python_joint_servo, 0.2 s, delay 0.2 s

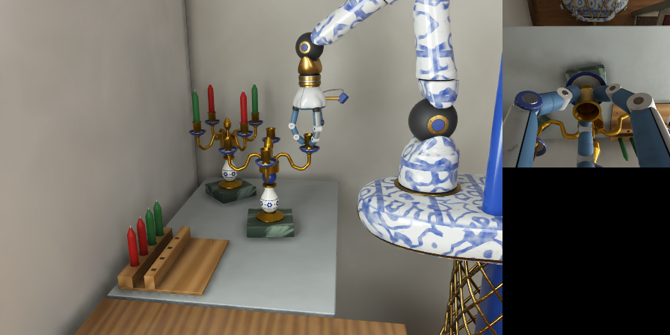R joints -5 0 -20 126 1 55 -77, 365 -79 1070, -1 2 -100, 49 87 1, 20, tips 0 -16 145, 14 10 145, -18 9 146. Torso joints 586. Base. Camera 258 1178 1395, 21 -93 -30, -98 -21 -3
arm.servo_j([-0.087, 0.002, -0.357, 2.200, 0.024, 0.960, -1.348])
arm.gripper.move(0.020)
arm.move_thumb(0.000, -0.016, 0.145)
arm.move_index(0.014, 0.010, 0.145)
arm.move_middle(-0.018, 0.009, 0.146)
torso.move(0.586)
base.move(0.000, 0.000, 0.000)

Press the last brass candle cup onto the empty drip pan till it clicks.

arm.servo_j([-0.074, -0.049, -0.369, 2.259, 0.056, 0.883, -1.396])
arm.gripper.move(0.022)
arm.move_thumb(0.000, -0.018, 0.145)
arm.move_index(0.015, 0.011, 0.146)
arm.move_middle(-0.020, 0.010, 0.146)
